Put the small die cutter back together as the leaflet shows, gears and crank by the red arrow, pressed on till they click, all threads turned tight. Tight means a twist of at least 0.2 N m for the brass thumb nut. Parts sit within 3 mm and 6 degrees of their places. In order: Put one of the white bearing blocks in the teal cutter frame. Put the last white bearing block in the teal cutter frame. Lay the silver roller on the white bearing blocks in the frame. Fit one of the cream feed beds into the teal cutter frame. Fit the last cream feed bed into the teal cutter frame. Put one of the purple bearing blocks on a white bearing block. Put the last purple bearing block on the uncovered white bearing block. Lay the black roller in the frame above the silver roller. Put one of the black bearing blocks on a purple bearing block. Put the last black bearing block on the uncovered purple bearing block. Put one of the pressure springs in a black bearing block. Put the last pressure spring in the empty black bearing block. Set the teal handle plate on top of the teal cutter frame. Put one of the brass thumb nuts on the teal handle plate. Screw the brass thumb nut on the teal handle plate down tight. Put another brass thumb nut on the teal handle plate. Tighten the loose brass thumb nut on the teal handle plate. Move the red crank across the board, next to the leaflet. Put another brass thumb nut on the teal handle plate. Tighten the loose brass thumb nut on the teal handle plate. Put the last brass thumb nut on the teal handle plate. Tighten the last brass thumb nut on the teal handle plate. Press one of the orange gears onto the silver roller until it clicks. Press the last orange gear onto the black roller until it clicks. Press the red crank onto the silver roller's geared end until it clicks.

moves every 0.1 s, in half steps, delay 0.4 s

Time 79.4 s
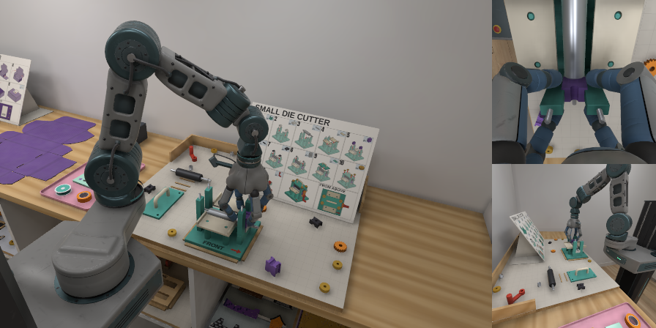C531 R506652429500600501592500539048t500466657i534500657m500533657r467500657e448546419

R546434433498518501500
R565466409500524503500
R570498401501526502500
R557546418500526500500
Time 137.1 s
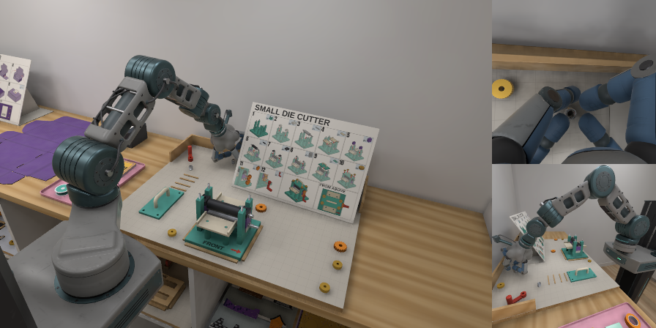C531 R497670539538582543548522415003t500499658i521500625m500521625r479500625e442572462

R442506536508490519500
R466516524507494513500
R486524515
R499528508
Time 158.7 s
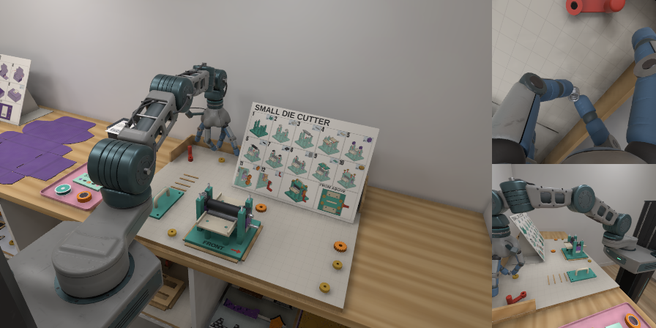C531 R478662541503600498558500582010t500485657i598500656m500514657r401500655e452588475

R507436468500526500500e501448474
R511446450500528500500
R515450435500532500500
R518460418501534502500
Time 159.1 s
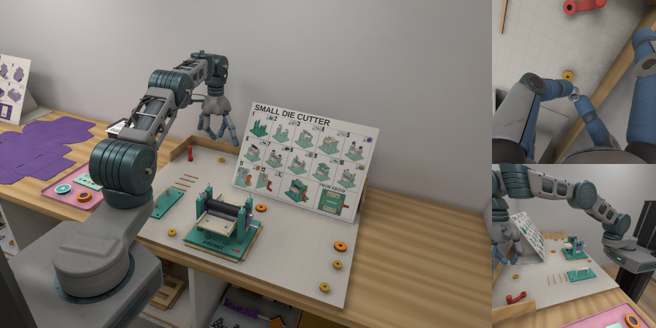C531 R479648539503600498569500573010t500485657i598500656m500514657r401500655e452584474

R526476395498536501500
R532488376498536501500
R530494370498536501500
R530500370498536501500
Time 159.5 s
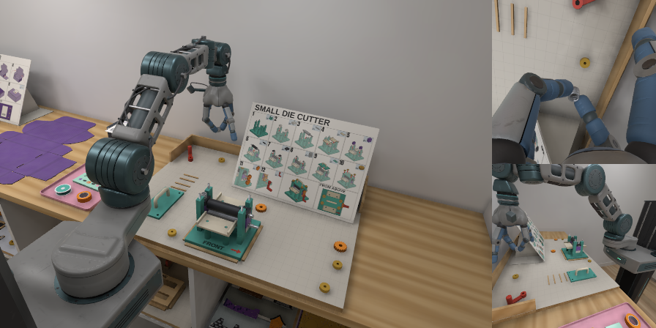C531 R481637529503600498583499556010t500485657i598500656m500514657r401500655e451570466

R533500371498536501500
R535500370498536501500
R533500371498536501500
R533500371498536501500
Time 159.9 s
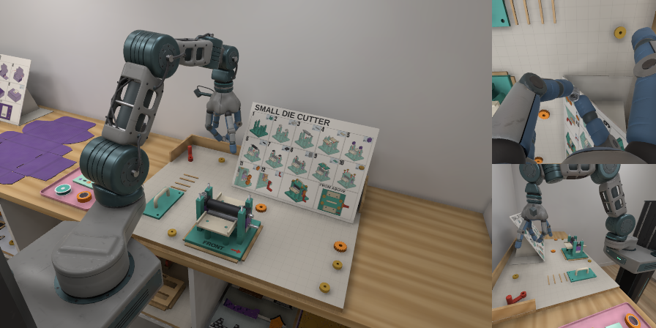C531 R487635503501600498595499533010t500485657i598500656m500514657r401500655e449555448

R533500371497536500500e481486450
R535500370496534501500e481490457
R533500371497534502500
R536500371498536501500
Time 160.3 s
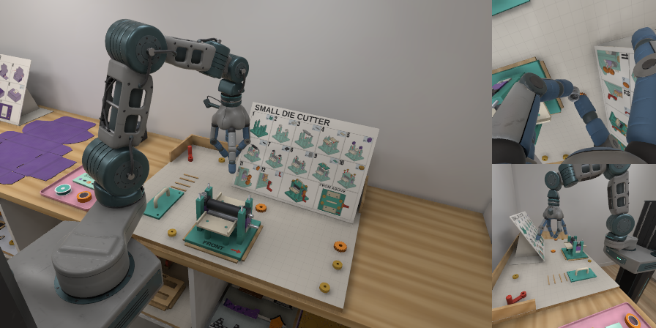C531 R493635480501600499599500510010t500485657i598500656m500514657r401500655e445547431

R534500372498536501500
R528510394496530501500
R520528429496520501500
R512538462497510500500
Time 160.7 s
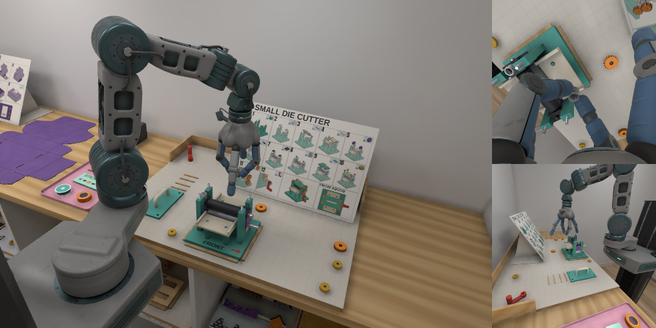C531 R500635450500600499598500482010t500485657i598500656m500514657r401500655e441544421

R504536485
R500524497
R500512500
R500504500500500500500
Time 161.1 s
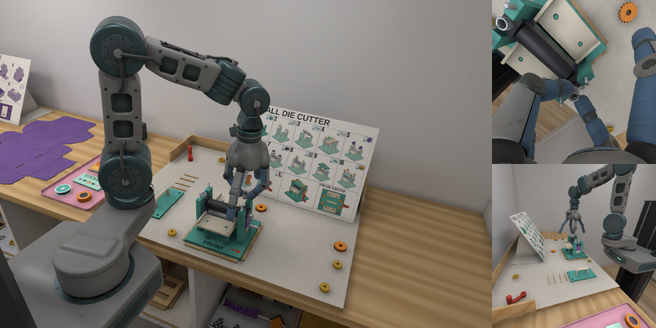C531 R505639431499600498593500463010t500485657i598500656m500514657r401500655e442544416

hold
hold
R500502500
R500506500
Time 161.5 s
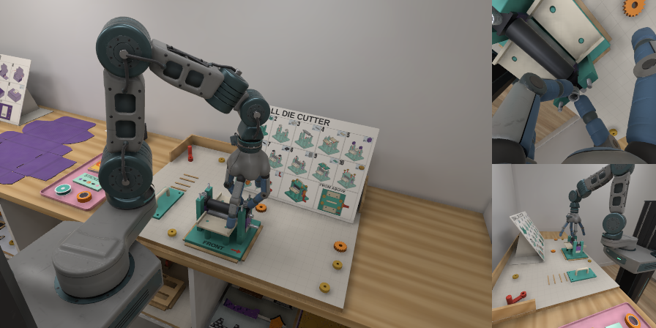C531 R506643430499600497593500463010t500485657i598500656m500514657r401500655e444544417

R500510500
R501510502
R501506502
R500502500
hold
